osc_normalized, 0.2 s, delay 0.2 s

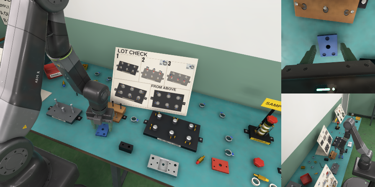R 379 -104 26, 0 0 -100, 21 -98 0, 66. Base. Camera -40 -415 716, 70 23 -68, 36 -93 5

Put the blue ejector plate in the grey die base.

[0.003, 0.005, -0.026, 0.000, 0.000, 0.000, -0.20, 0.000, 0.000, 0.000]
